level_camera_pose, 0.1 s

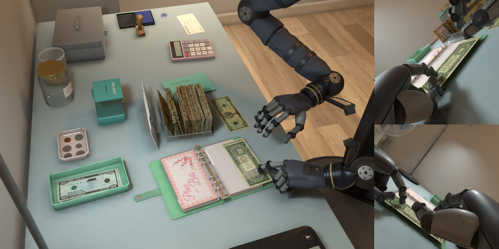R 229 771 751, -56 76 -34, -64 -66 -40, 18, tips 61 60 105, 21 88 125, 4 96 126, -13 96 122, -28 97 106. L 225 821 616, -45 89 11, 86 46 -21, 0, tips 33 -78 94, 29 -110 121, 5 -40 64, -10 -37 58, -22 -38 55. Camera 1566, 0 70 72, 100 1 0
R557693438444576466436434460018t500500500i500500500m500500500r500500500l500500500 L556705404455589511586546479000t500500500i500500500m500500500r500500500l500500500

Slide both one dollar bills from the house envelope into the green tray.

R556693439445575463438434458037t454472520i500488500m500489500r500488500l501492503 L557705404456589511587545478000m500500501l501501500
